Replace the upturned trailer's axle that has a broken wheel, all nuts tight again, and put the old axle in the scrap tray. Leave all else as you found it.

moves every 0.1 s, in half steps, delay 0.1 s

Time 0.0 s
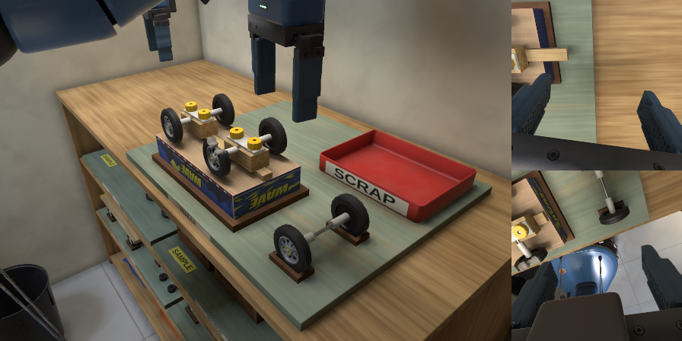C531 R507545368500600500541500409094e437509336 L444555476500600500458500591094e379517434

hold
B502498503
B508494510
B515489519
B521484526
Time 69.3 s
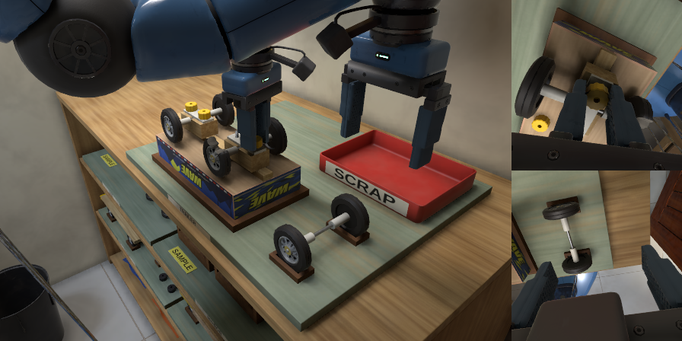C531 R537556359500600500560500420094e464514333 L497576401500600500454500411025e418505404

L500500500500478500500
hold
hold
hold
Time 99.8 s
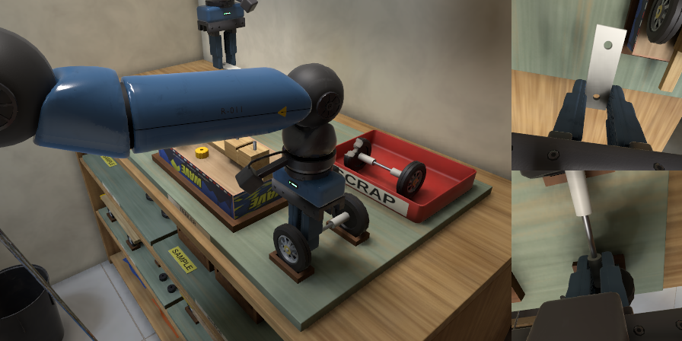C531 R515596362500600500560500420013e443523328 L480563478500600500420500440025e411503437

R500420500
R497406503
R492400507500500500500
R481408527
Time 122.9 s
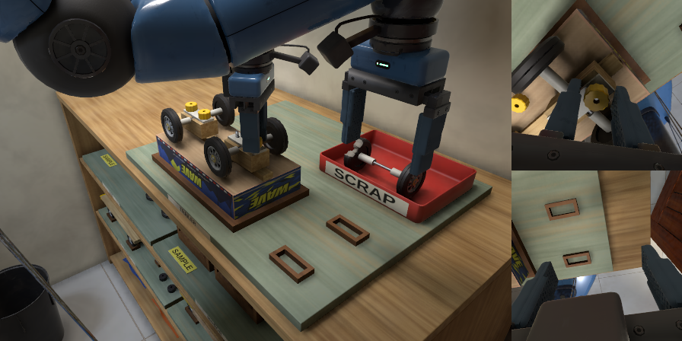C531 R538559359500600500560500420094e463514333 L497576401500600500472500404025e418505404

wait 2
L498500499500502500494
hold
L498500499500500500500
hold
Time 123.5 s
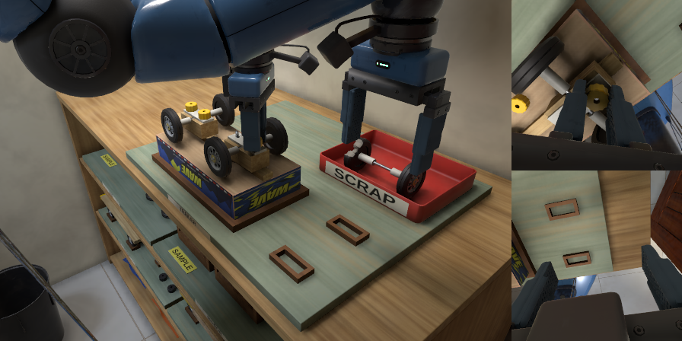C531 R538559359500600500560500420094e463514333 L497576401500600500471500404025e418505404

hold
L498500499500546500500
L498500499500592500500
L498500499500606500500
L500500500500606500500
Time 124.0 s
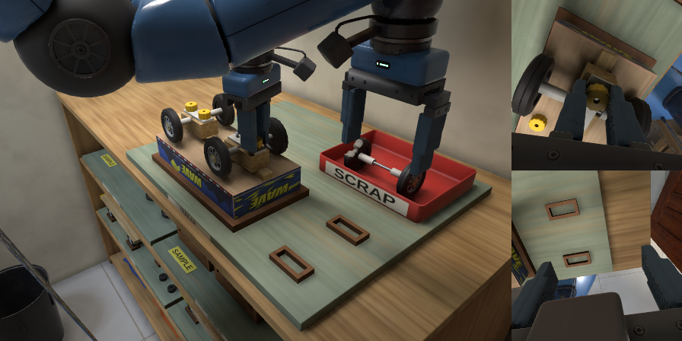C531 R538559359500600500560500420094e463514333 L497576401500600500426500433025e418505404

L500500500502608501500
L500500500502608501500
L500500500500608500500
L500500500500608500500
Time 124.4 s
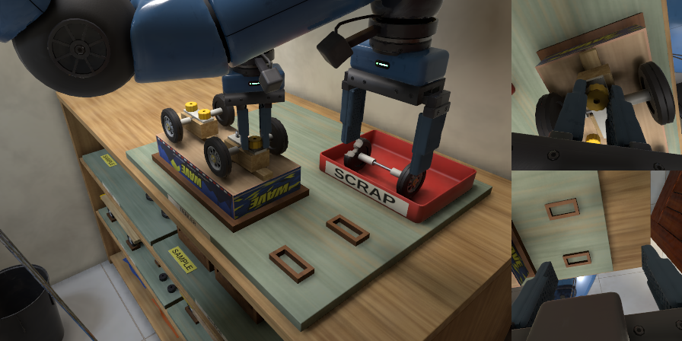C531 R538559359500600500560500420094e463514333 L497576401500600500400500509025e418505404

L500500500500608500500
L500500500500608500500
L500500500500608500500
L500500500500608500500
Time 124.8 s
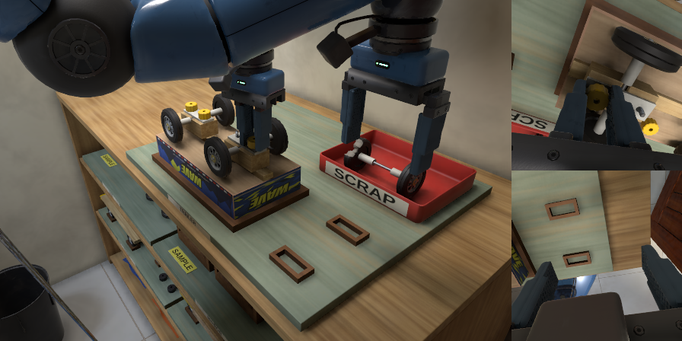C531 R538558359500600500560500420094e463514333 L497576401500600500439500579025e418505404

L500500500500608500500
L500500500500608500500
L500500500500608500500
L500500500500608500500
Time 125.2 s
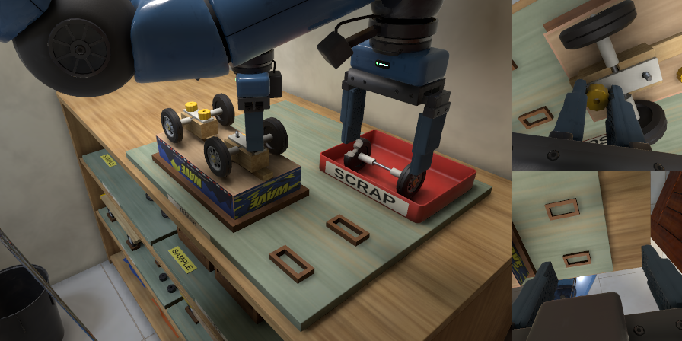C531 R538559359500600500560500420094e463514333 L497576401500600500517500599025e418505404

L500500500501608498500
L500500500501608498500
L500500500502608501500
L500500500502608501500
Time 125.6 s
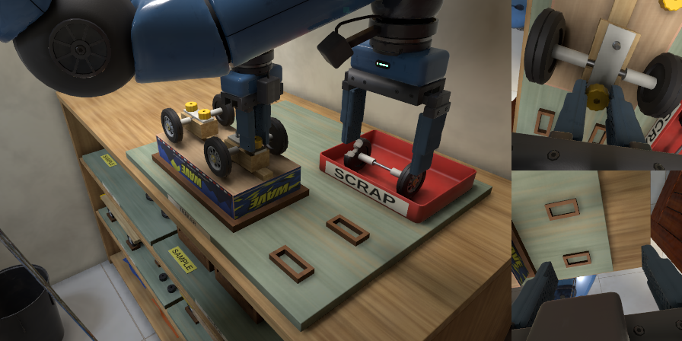C531 R538559359500600500560500420094e463514333 L497576401500600500583500555025e418505404

L500500500501608498500
L500500500500608500500
L500500500500608500500
L500500500501608498500
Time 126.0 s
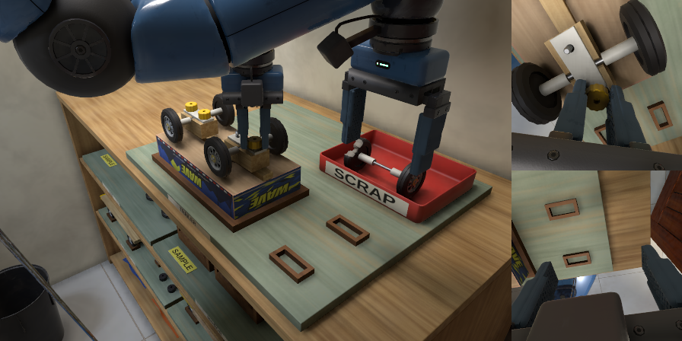C531 R538559359500600500560500420094e463514333 L497576401500600500597500476025e418505404

L498500499500608500500
L498500499500608500500
L498500499500608500500
L498500499500602500510
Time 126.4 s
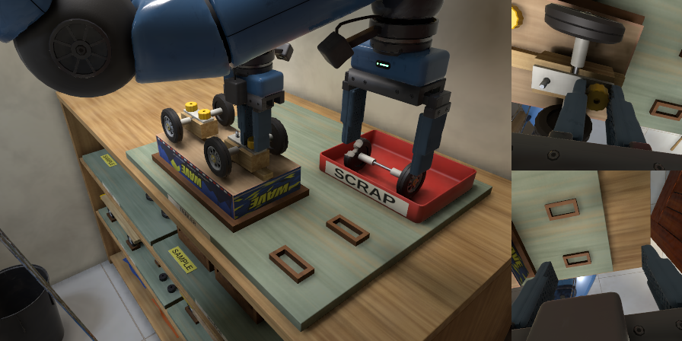C531 R538559359500600500560500420094e463514333 L497576401500600500549500413025e418505404

L498500499500562500500
L498500499500522500500
hold
hold
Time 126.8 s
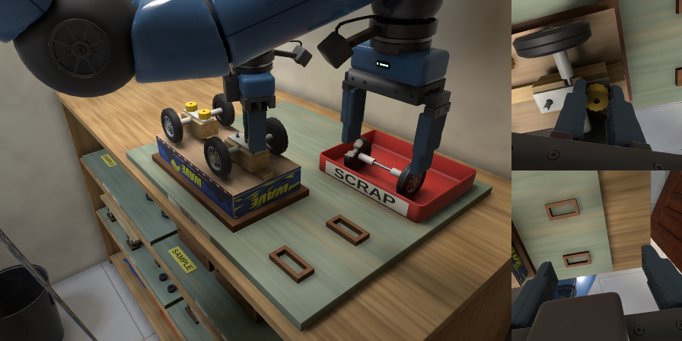C531 R538559359500600500560500420094e463514333 L497576401500600500522500402035e418505404

hold
L500498500500492500500
L500498500500454500500
L502498501500412500500
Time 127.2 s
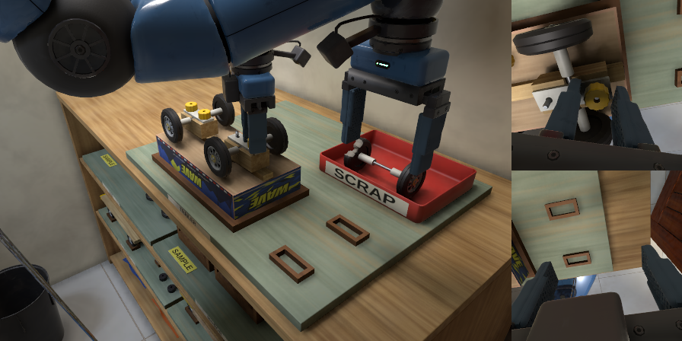C531 R538559359500600500560500420094e463514333 L497576401500600500536500407035e418505404

L500500500500394500500
L500500500500392500500
L500500500500394500500
L500498500500392500500
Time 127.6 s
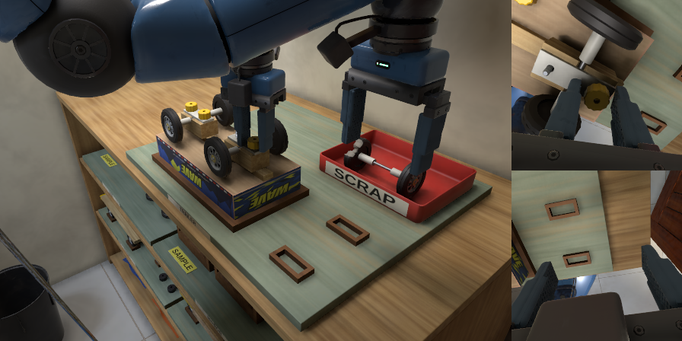C531 R538559359500600500560500420094e463514333 L497576401500600500592500462035e418505404

L500498500500392500500
L498500499500392500500
L498500499500392500500
L500500500500392500500
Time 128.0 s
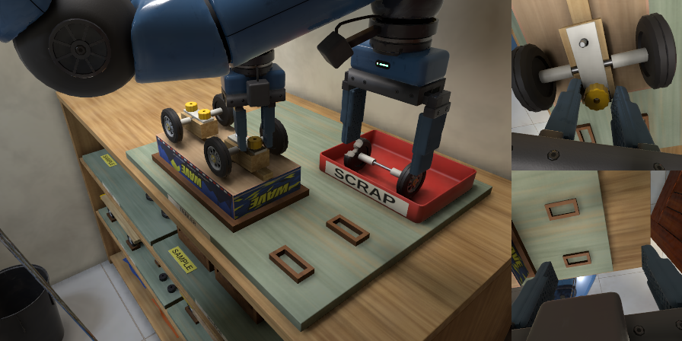C531 R538559359500600500560500420094e463514333 L497576401500600500591500542035e418505404

L500498500500392500500
L500498500500392500500
L500500500500392500500
L500500500500394500500
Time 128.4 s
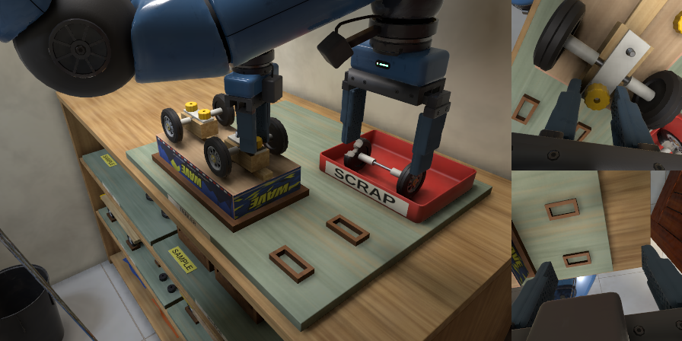C531 R538559359500600500560500420094e463514333 L497576401500600500530500595035e418505404

L500500500500394500500
L498500499500392500500
L498498499500392500500
L500498500500392500500
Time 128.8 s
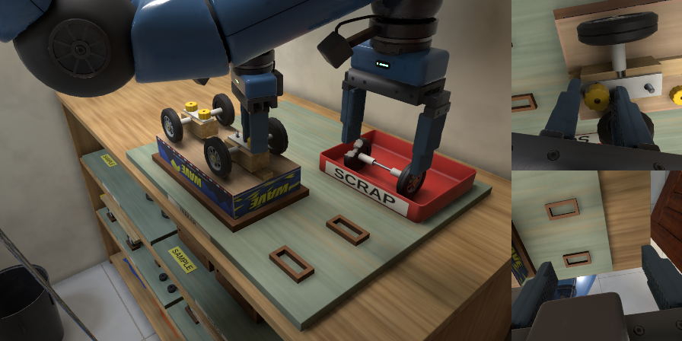C531 R538559359500600500560500420094e463514333 L497576401500600500451500587035e418505404

L500500500501392498500
L499500502501392498500
L497500501498392499500
L500498500498392499500
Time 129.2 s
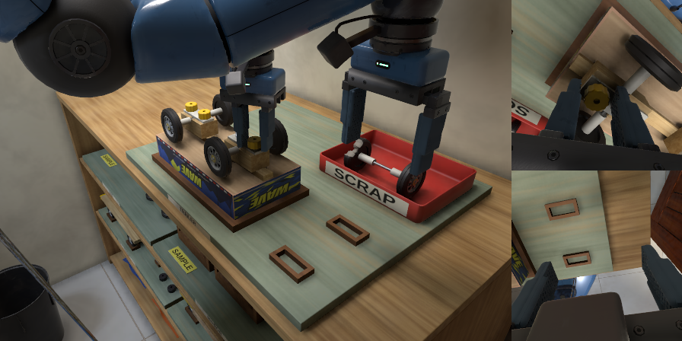C531 R538559359500600500560500420094e463514333 L497576401500600500403500524035e418505404

L500500500500392500500
L500500500500392500500
L500500500500392500500
L500498500500392500500
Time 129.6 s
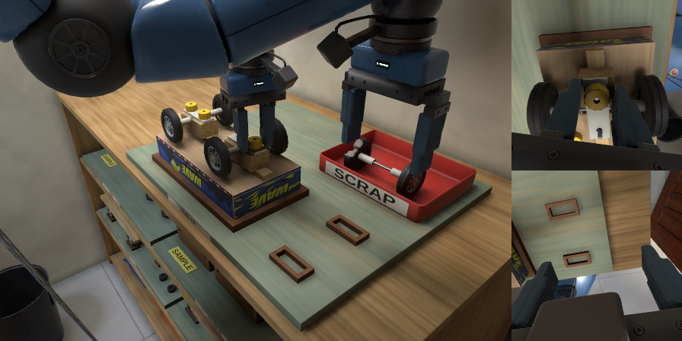C531 R538559359500600500560500420094e463514333 L497576401500600500417500445035e418505404

L500498500500392500500
L498500499500400500500
L498500499501438498500
hold
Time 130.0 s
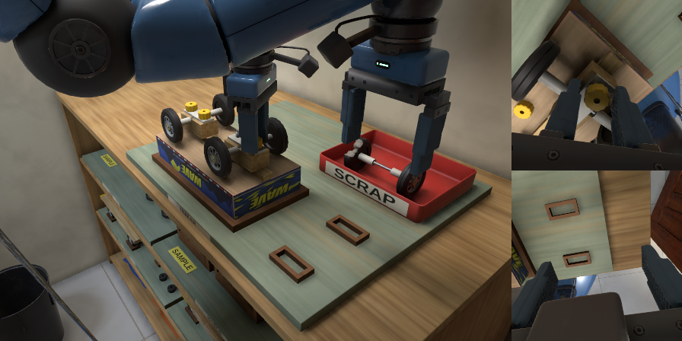C531 R538559359500600500560500420094e463514333 L497576401500600500470500405035e418505404

L500498500500498500500
L500500500500500500486
L500500500
hold
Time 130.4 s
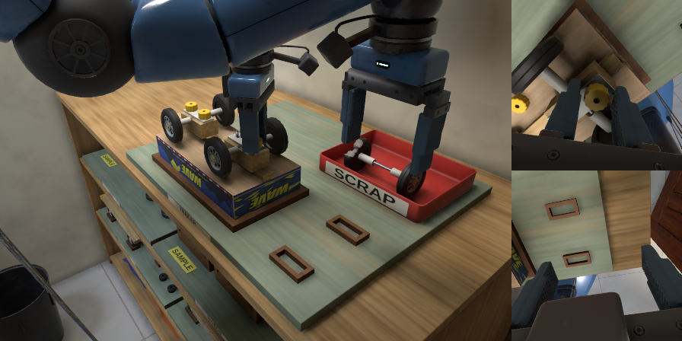C531 R538559359500600500560500420094e463514333 L497576401500600500471501404035e418505404

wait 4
L500500500500500500494
hold
hold
L500500500500546500500
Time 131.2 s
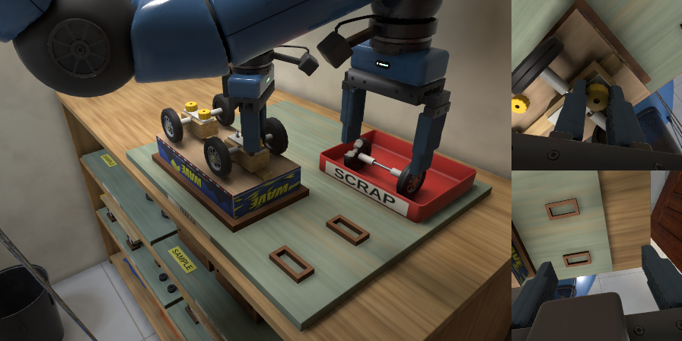C531 R538558359500600500560500420094e463514333 L497576401500600501471501404025e418505404

L500500500500592500500
L500500500500606500500
L500500500500606500500
L500500500500608500500
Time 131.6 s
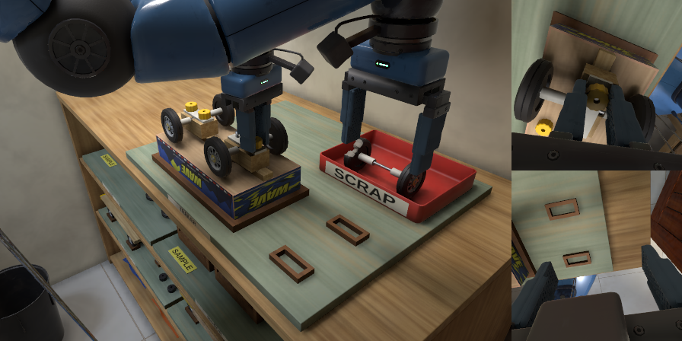C531 R538559359500600500560500420094e463514333 L497576401501600500419501441025e418505404

L500500500502608501500
L500500500502608501500
L500500500500608500500
L500500500500608500500
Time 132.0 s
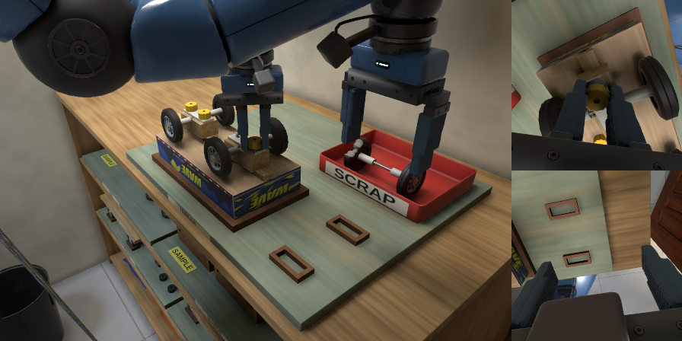C531 R538558359500600500560500420094e463514333 L497576401501600500402501519025e418505404

L500500500502608501500
L500500500502608501500
L500500500502608501500
L500500500502608501500
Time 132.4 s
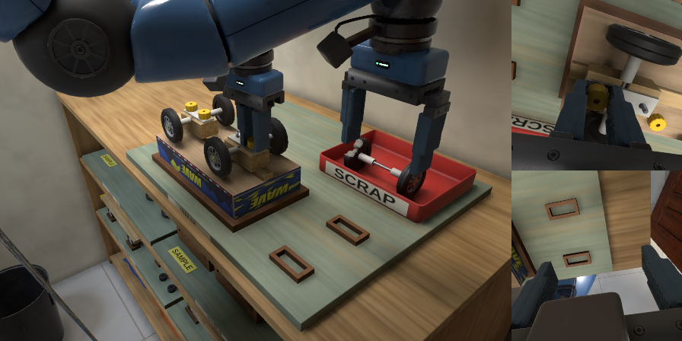C531 R538558359500600500560500420094e463514333 L497576401501600500447500585025e418505404

L500500500502608501500
L500500500502608501500
L500500500502608501500
L500500500500608500500
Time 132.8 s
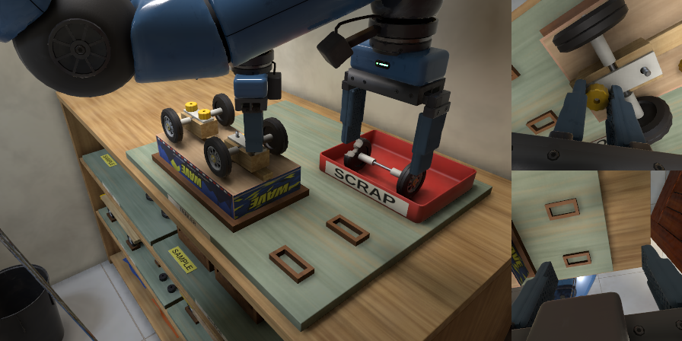C531 R538558359500600500560500420094e463514333 L497576401500600500527500596025e418505404

L500500500500608500500
L500500500500608500500
L500500500500608500500
L500500500500608500500
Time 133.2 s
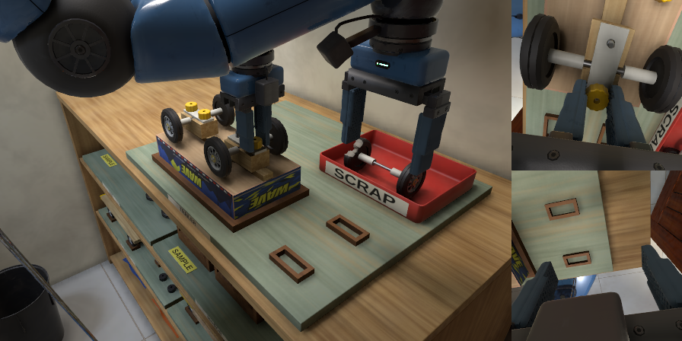C531 R538559359500600500560500420094e463514333 L497576401500600500589500546025e418505404

L500500500500608500500
L500500500501608498500
L500500500501608498500
L500500500500608500500
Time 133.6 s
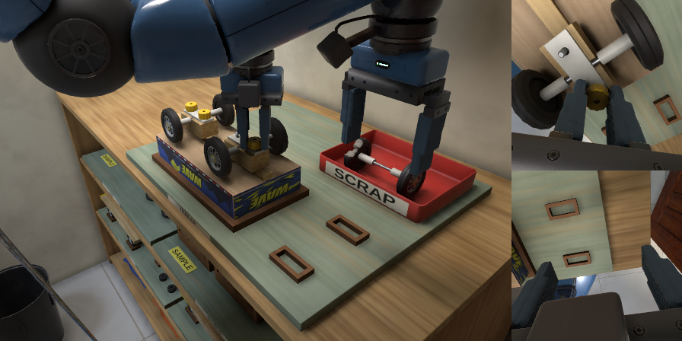C531 R538559359500600500560500420094e463514333 L497576401500600500594500466025e418505404

L500500500500608500500
L500500500501608498500
L500500500501602498510
L500500500500564500500
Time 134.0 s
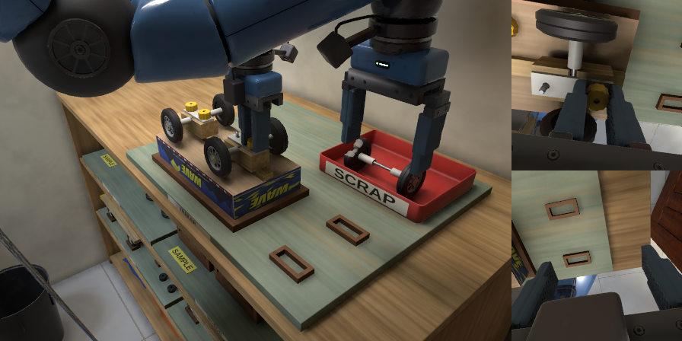C531 R538559359500600500560500420094e463514333 L497576401500600500540500408025e418505404

hold
hold
hold
hold
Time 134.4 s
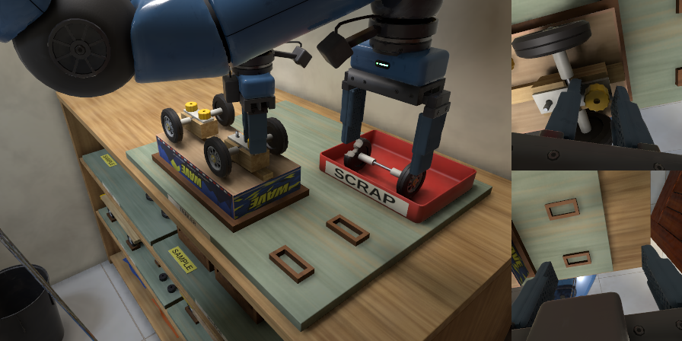C531 R538559359500600500560500420094e463514333 L497576401500600500522500402035e418505404

L498498499500492500500
L498498499500454500500
L500500500500414500500
L500500500500396500500
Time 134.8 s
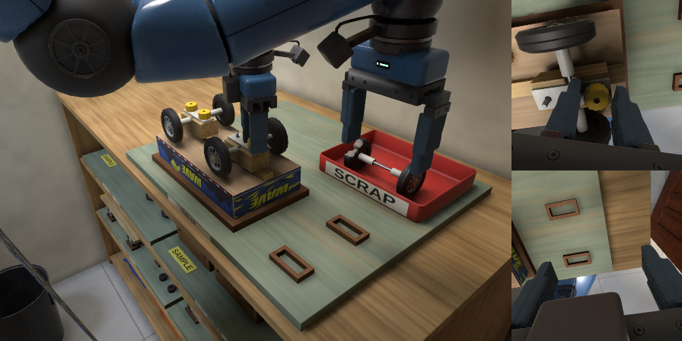C531 R538559359500600500560500420094e463514333 L497576401500600500545500411035e418505404

L500498500500394500500
L500498500500392500500
L500500500500392500500
L498500499500392500500
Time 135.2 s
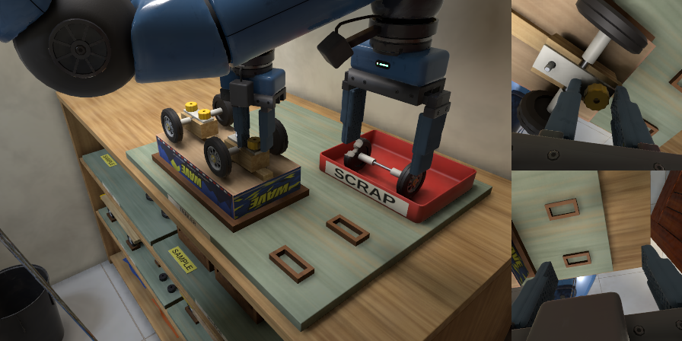C531 R538559359500600500560500420094e463514333 L497576401500600500596500472035e418505404

L498498499500392500500
L500500500500392500500
L500500500500392500500
L500498500500392500500
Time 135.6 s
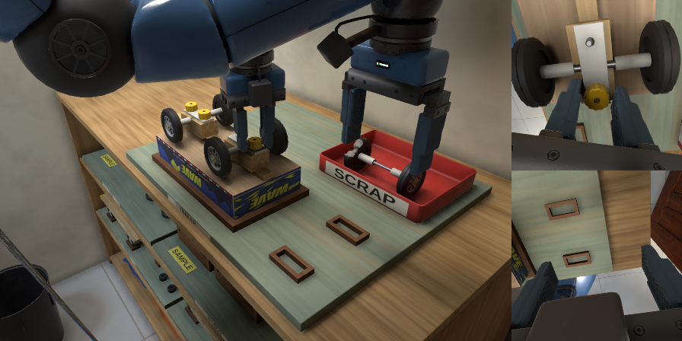C531 R538559359500600500560500420094e463514333 L497577401500600500586500551035e418505404

L500498500500394500500
L500500500500394500500
L498500499498392499500
L498500499498392499500
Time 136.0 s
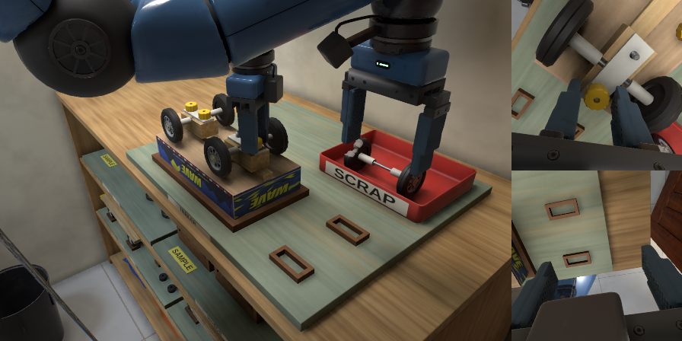C531 R538559359500600500560500420094e463514333 L497576401500600500521500598035e418505404

L499500502500392500500
L500498500500392500500
L500498500500392500500
L500500500500392500500
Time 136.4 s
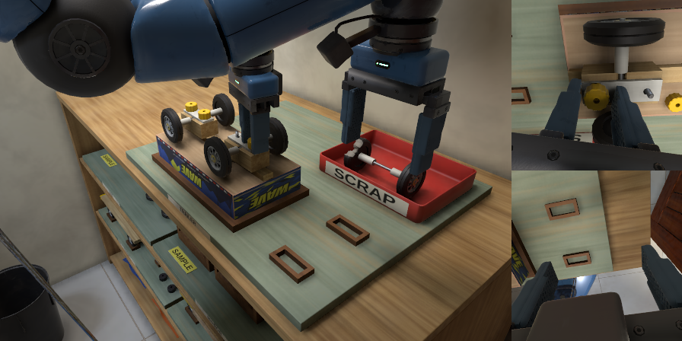C531 R538559359500600500560500420094e463514333 L497576401500600500443500582035e418505404

L500500500500392500500
L500500500500394500500
L498498499498394499500
L498498499498392499500
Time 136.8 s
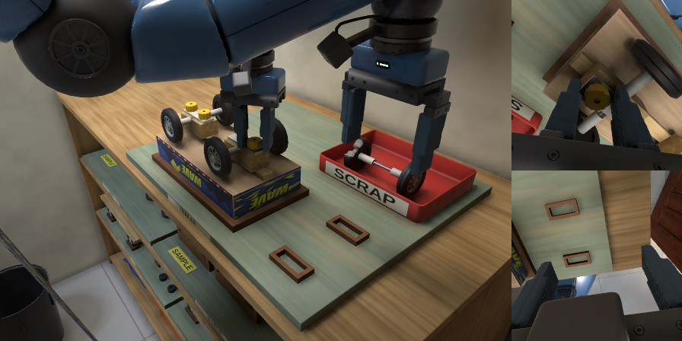C531 R538559359500600500560500420094e463514333 L497576401500600500401500514035e418505404

L500500500500392500500
L500500500500392500500
L500500500500392500500
L500500500500392500500
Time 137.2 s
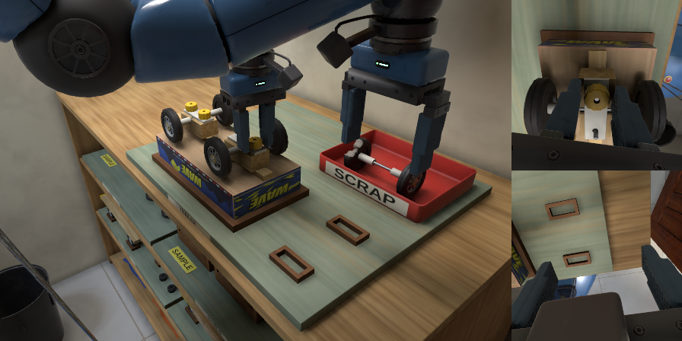C531 R538559359500600500560500420094e463514333 L497576401500600500422500437035e418505404

L500498500500400500500
L498498499500438500500
L498500499500478500500
L500500500
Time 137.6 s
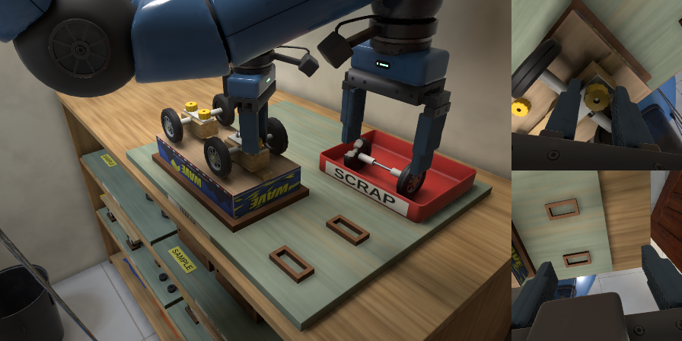C531 R538559359500600500560500420094e463514333 L497576401500600500470500405035e418505404

L500500500500500500486
hold
hold
hold
hold
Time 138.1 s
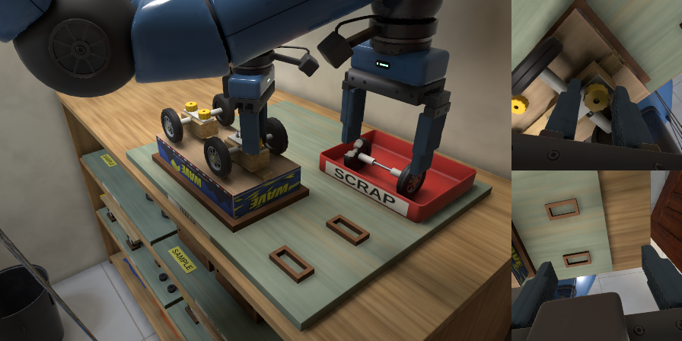C531 R538559359500600500560500420094e463514333 L497576401500600500471500404025e418505404

hold
hold
L500498500500500500494
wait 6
L500496500500546500500
L500496500500592500500
L500496500500606500500
